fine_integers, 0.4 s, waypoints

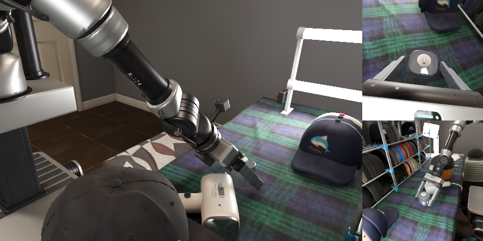R 540 355 24, 26 64 -72, 93 -37 0, 108. Camera 767 -202 417, -57 72 -40, 78 62 2
53982,35471,2383,-21398,-14450,-8642,10780

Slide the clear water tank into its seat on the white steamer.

53977,35468,2376,-21402,-14452,-8628,6780
